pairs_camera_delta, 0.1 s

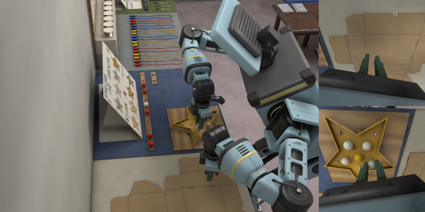R 179 82 1647, -2 74 67, 36 63 -69, 21. L 188 260 1376, -1 74 67, -13 66 -74, 16. Base. Camera 1222, 1 -74 -67

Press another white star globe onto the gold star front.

R: position x=+0 y=+1 z=+0 grip=-11 | L: position x=+0 y=+0 z=+0 | base forward=+0 left=+0 turn_left=+0.0
